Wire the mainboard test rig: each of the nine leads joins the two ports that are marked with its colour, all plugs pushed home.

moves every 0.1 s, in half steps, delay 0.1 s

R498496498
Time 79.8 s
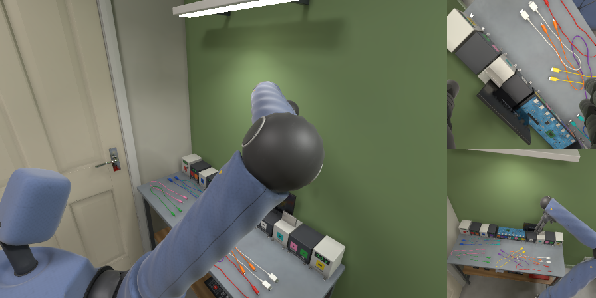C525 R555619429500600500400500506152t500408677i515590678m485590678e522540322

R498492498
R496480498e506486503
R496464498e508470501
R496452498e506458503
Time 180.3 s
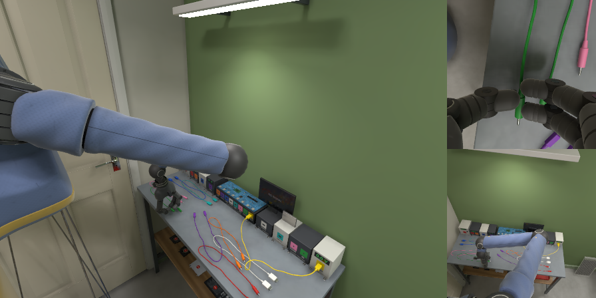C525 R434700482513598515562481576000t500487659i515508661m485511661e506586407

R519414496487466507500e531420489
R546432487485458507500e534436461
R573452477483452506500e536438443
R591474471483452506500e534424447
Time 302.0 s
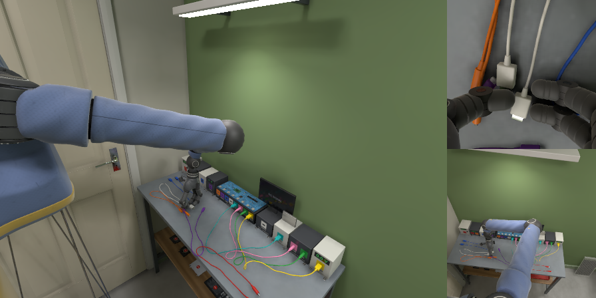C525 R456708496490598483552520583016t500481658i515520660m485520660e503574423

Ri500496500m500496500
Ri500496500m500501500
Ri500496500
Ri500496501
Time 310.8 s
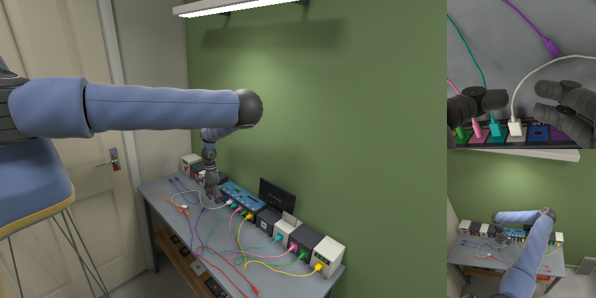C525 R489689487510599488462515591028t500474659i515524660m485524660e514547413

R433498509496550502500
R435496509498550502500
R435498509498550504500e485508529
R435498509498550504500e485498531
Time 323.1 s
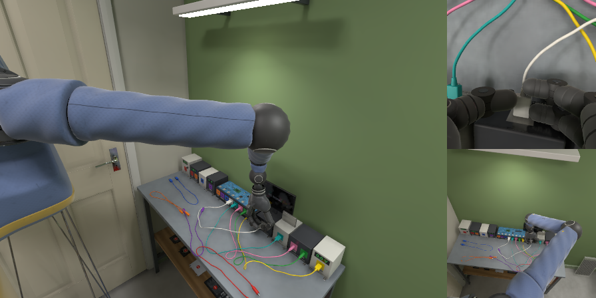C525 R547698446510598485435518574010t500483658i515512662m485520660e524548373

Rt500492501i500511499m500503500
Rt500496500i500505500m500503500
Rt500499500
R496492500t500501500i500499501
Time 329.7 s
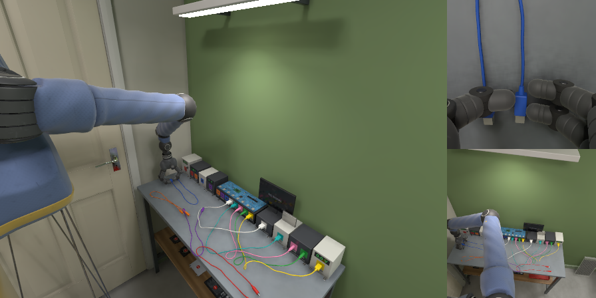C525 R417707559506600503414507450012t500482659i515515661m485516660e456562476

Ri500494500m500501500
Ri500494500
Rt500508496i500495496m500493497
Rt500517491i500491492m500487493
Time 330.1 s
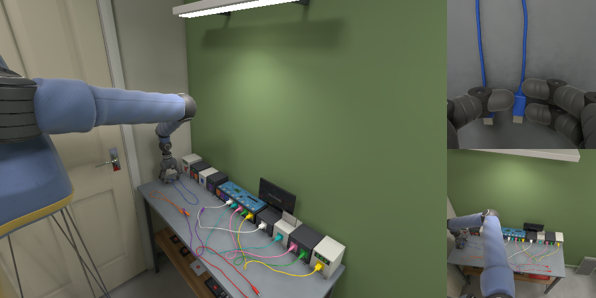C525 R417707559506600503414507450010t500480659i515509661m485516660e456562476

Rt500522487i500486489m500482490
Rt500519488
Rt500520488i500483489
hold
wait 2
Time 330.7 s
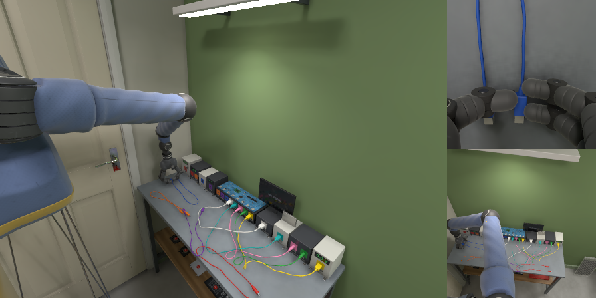C525 R417707559506600503414507450006t500484658i515510661m485514660e456562476

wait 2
R498488500
R498478500
R498468500500504500500
R496462498500506500500
R498444498500514500500
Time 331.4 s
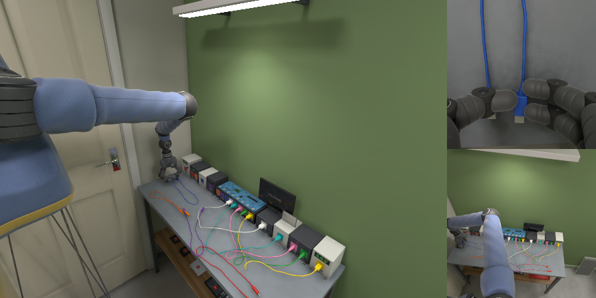C525 R417704559506600503413507451006t500484658i515510661m485514660e458560476

R500428498498522502500
R504418496498528504500e519462496
R509420489498530504500
R529430471500534504500
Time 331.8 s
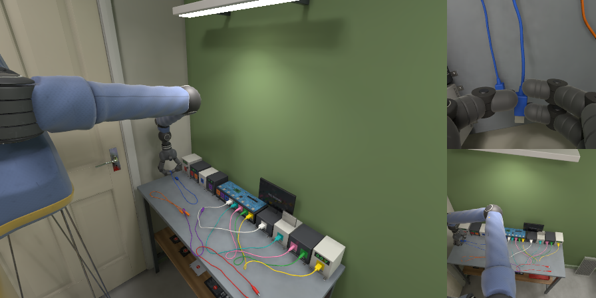C525 R417690558505600502407505465006t500484658i515510661m485514660e462553474

R550450449500538502500
R567474433500538502500
R574492425500536502500e575506433
R576502423500534502500e571506431
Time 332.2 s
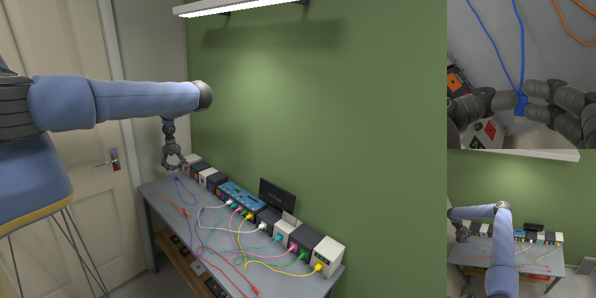C525 R427679549503600502400504491006t500484658i515510661m485514660e477548464

R572502425500532500500
R572502425500532500500
R574502425500534500500
R576502423500534500500e561504418
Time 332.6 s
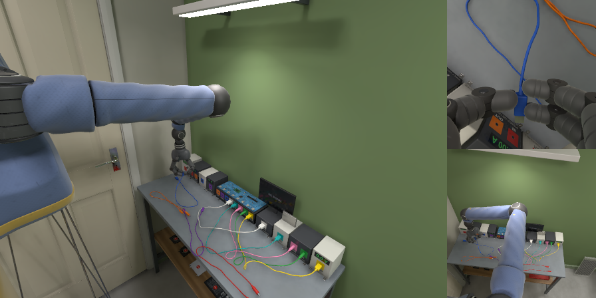C525 R444679532503600502401503516006t500484658i515510661m485514660e493549447

R574502423500532500500
R574502425502532500500
R574502425502532500500
R572504423500532500500e543506414
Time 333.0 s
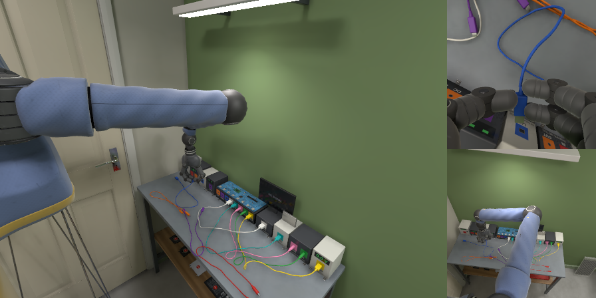C525 R461680516503600502409502541006t500484658i515510661m485514660e506550427

R574502425500534500500e539500416
R574502427500534498500e535502415
R572506429500530498500e531508415
R566516441500526500500e524510428
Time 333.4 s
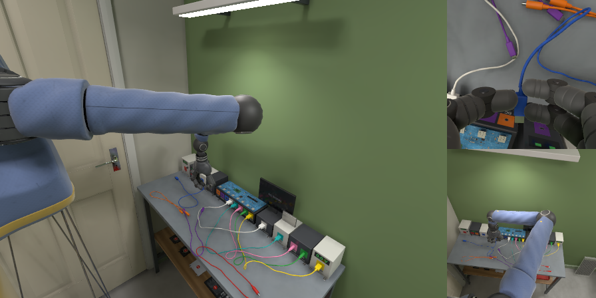C525 R478681499504600502422502562006t500484658i515510661m485514660e515550408

R559526458500522500500e516512447
R544538482500514498500
R530546501500506498500
R519548510
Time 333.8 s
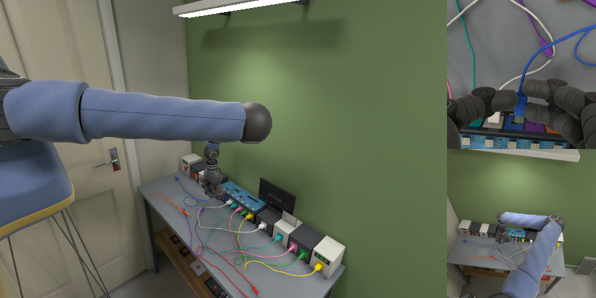C525 R491687490504600502433501574006t500484658i515510661m485514660e518553397

R517544514
R514530516t500519488i500482487m500481489
R515512514
R509500509
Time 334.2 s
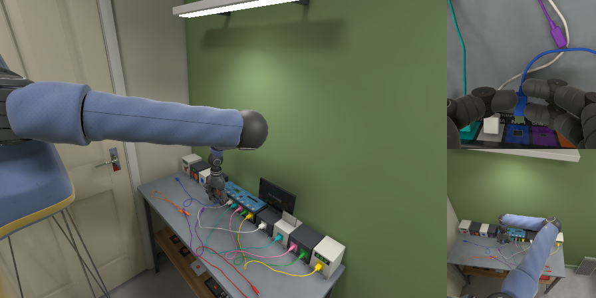C525 R496697492505600501433502575006t500484658i515510661m485514660e517559399

hold
hold
hold
hold
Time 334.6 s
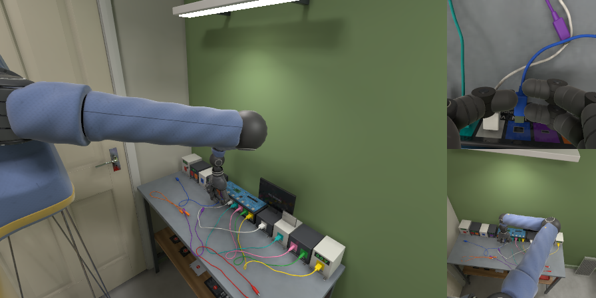C525 R497698494505600502433502574006t500484658i515510661m485514660e517559400

R496496502
hold
R496496502
hold
hold
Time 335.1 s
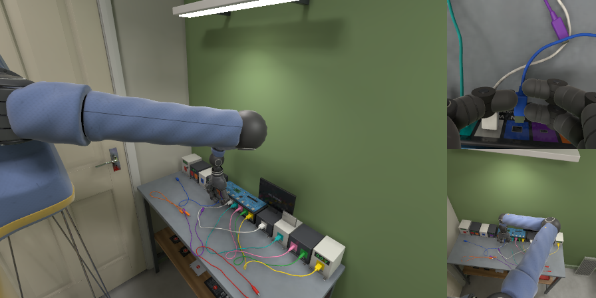C525 R497698494505600502433502574006t500484658i515510661m485514660e516559400

hold
R502498502498502500500
R507498507496502500500
R509498509494502497500
R507498507
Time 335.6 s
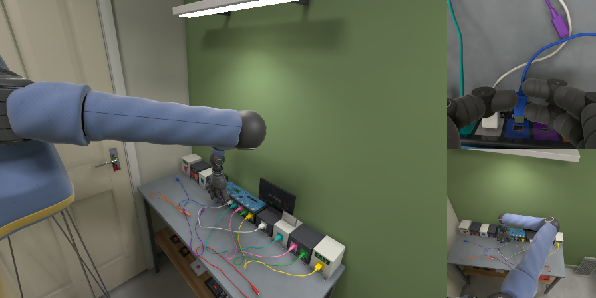C525 R498698495505600501434503575006t500484658i515510661m485514660e516559402

R505496507498500500500
R508496505
R507496507
R503498506
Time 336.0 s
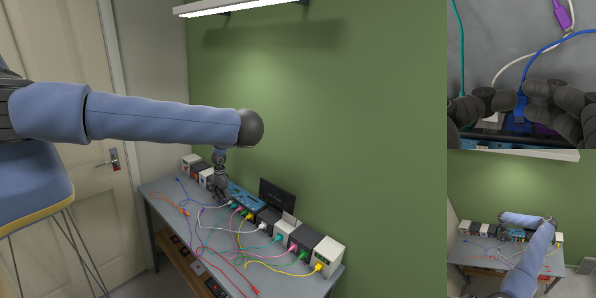C525 R500698496505600498434505575006t500484658i515510661m485514660e515559404

R504498504e497496508
Rt500518488i500494498m500476486
hold
hold
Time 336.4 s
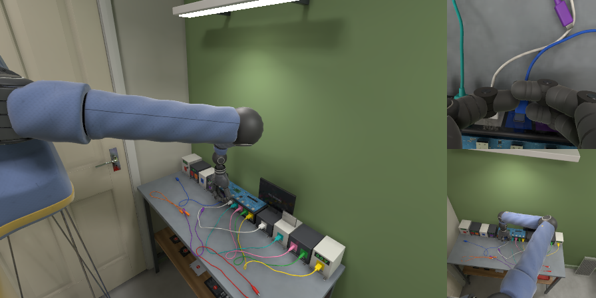C525 R501698497505600499434505575000t500486658i515499653m485516661e515558406

R500498500
R489498493t500519488i500493496m500475485
R475496485
R456494493
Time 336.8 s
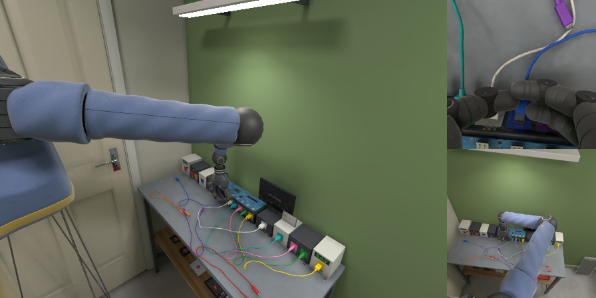C525 R500698496506600499434505575000t500487658i515498655m485516662e515558405

R442490512500500502500t500519488m500474484
R431488527500500504500
R428486537502502504500e484506541
R427486541502502504500
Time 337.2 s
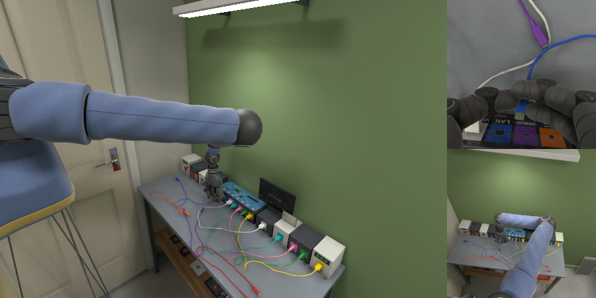C525 R489697498504600499434504575000t500487659i515498655m485516662e514560408

R429486541t500519487i500492495m500473483
R432492539502500504500
R434500535
R453520523500502502500
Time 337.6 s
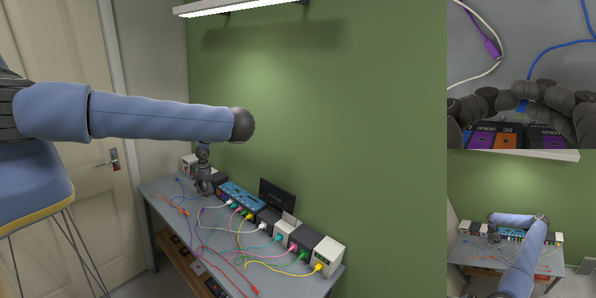C525 R474695507501600500435501576000t500487659i515498655m485516662e509561417

R472538513500502502500e481526524
R487544507
R496540502
R498530498
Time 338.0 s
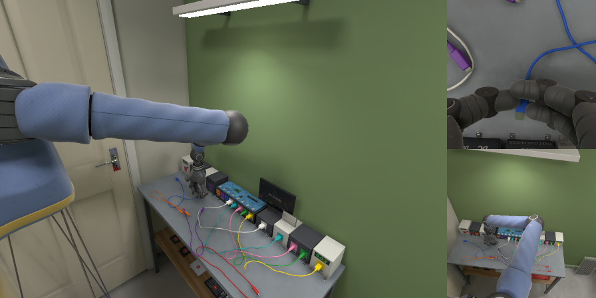C525 R467702511500600500436500576000t500487659i515498656m485516663e505566423

R498518500t500515491i500494496m500478488
R496506502t500505497i500498498m500492496
Rt500499500i500501500m500501500
Rt500498500i500502500m500503500
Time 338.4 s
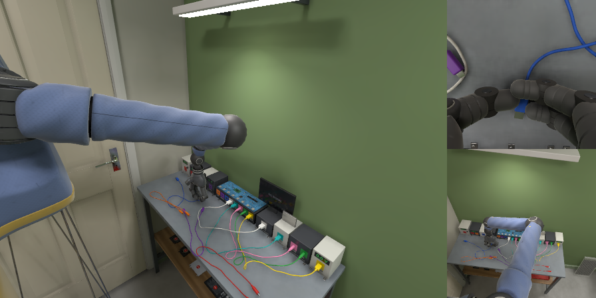C525 R467706511500600500436500576000t500486660i515498656m485515662e504569423

R498502500t500497500i500504500m500505501
Rt500496500i500505500m500505501
Rt500488501i500515502m500510499
Rt500485500i500526504m500513498
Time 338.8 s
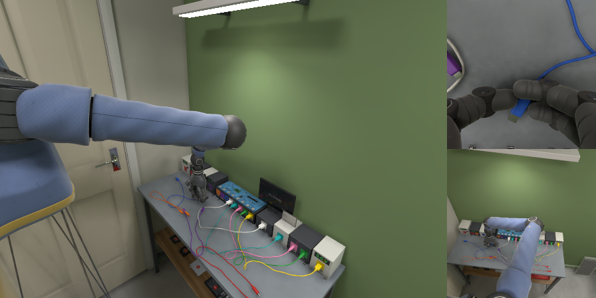C525 R468707511500600500435500576005t500483660i515501656m485519663e504569423

Rt500489500m500509498
Ri500515502m500503499
Rt500499499
Rt500500499
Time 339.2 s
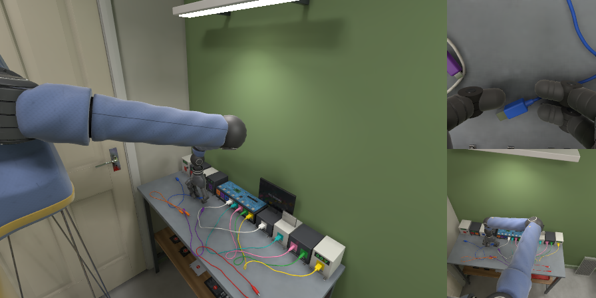C525 R467707511500600500435500576035t500470660i515525660m485530661e504569423

Ri500502500
hold
hold
R498478500
R498458500
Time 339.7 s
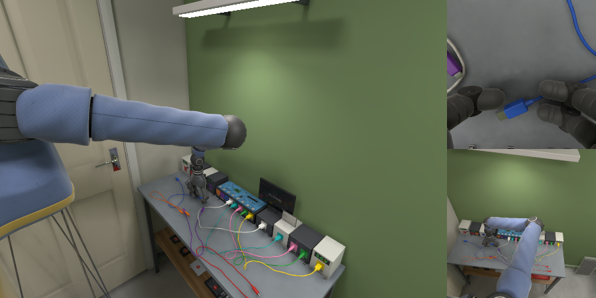C525 R467707511500600500435500576037t500470659i515529660m485529661e504569423

R498438500
R500428500496500498500e508458505
R505440507491498491500e490458535
R510460515485498486500t500505500i500496501m500495500e474466560
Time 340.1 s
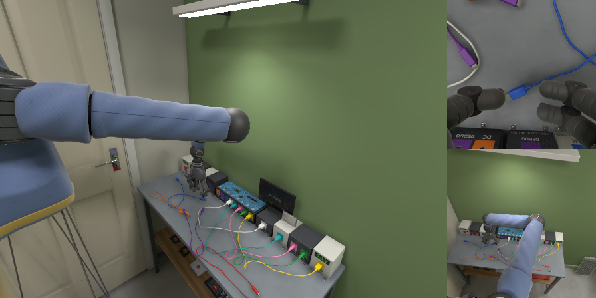C525 R468694511501600499435502576037t500470659i515529660m485529661e507563422

R512480515481500486500e462464576
R512488515483500486500t500505500i500495500m500494500e458458580
R509490511487500489500i500495500m500496500e463466563
R506492505491500491500t500502500e471476545
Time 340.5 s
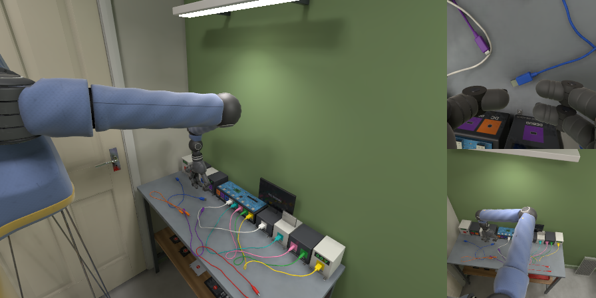C525 R472690514512598487436518575026t500475659i515524660m485523660e499552439

Rt500499499i500498499m500498499e481488528
Rt500505496i500494497m500493497
Rt500501499i500498499m500498499
R498496502t500505498i500495498m500496498
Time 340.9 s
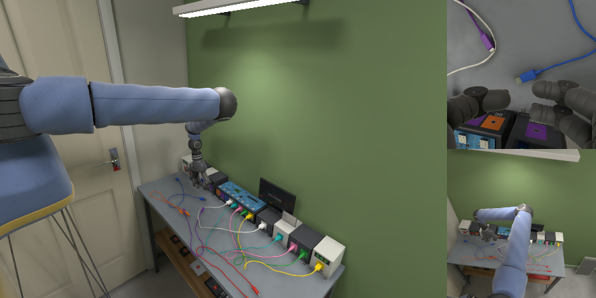C525 R472689514513598485436520574019t500477657i515519659m485519659e497550441

Rt500499502i500503501m500503501
hold
R498496500500506500500i500503502
R500494498502516502500
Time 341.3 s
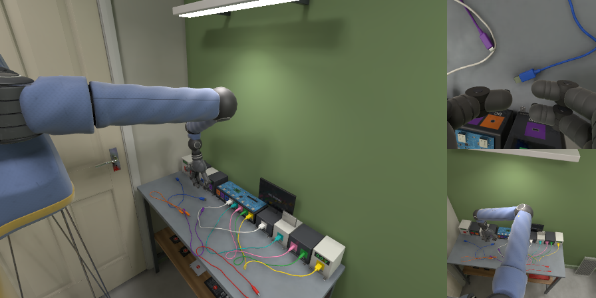C525 R472689514513598485437520575020t500478658i515521659m485520659e497550442

R502490496506528503500
R504486496508538505500
R504484496510546505500
R505484494510550505500
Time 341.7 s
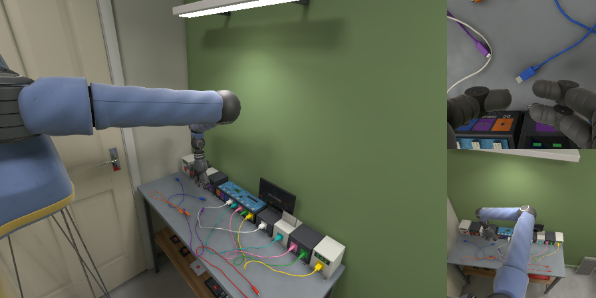C525 R473687514507599486455515588022t500477658i515521660m485521659e500551437

R505482494512550503500e527510455
R502482496512548503500e524506458
R502484496512548503500
R502484496510546501500
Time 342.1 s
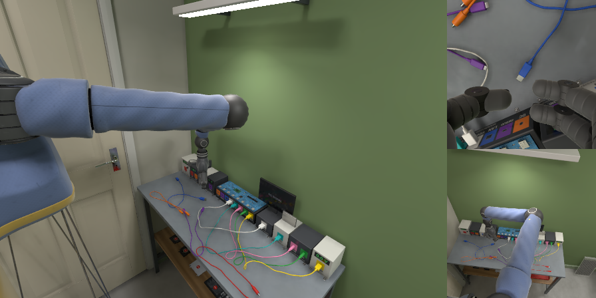C525 R474684513501600493490507599022t500477658i515521660m485521660e505553428

R502486496508540499500
R500488496508530499500
R500492498506518501500
R498496500502508500500
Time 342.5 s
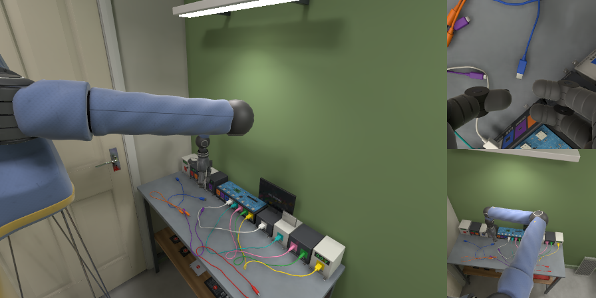C525 R475682513500600499518500598022t500477658i515521660m485521660e509555420

R496498500
hold
hold
R492514499500504500500
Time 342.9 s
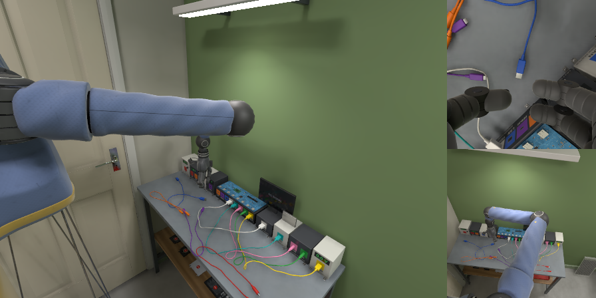C525 R475682513500600500520500598022t500477658i515521660m485521660e510556419

R486534501500508500500
R480554502500512500500
R479564504500514500500e482544516
R477566504500514500500e483544512
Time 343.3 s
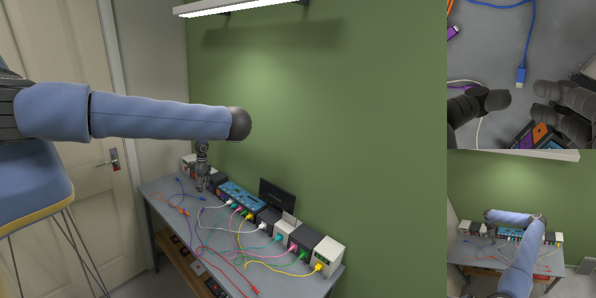C525 R473691513500600499526501596022t500477658i515521660m485521660e508561420

R477560504502512500500e483544512
R484552502502508500500
R494540499502504498500
R496528498
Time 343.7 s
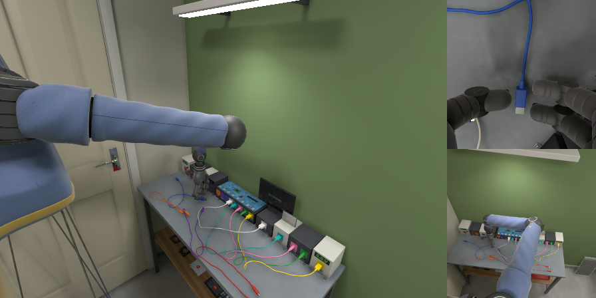C525 R470704514500600500534501594022t500477658i515521660m485521660e504570423

R496518500
R498508502500500500500
hold
hold
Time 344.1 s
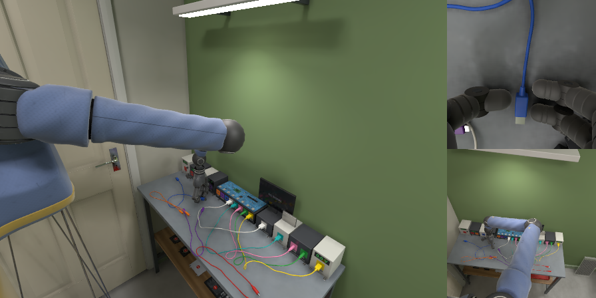C525 R469708514500600500534500594022t500477658i515521660m485521660e503573423

Rt500505500i500496500m500497501
Rt500506500i500495500m500496501
Ri500495500m500495500
Rt500504500i500495500m500495500
Ri500495500m500495500
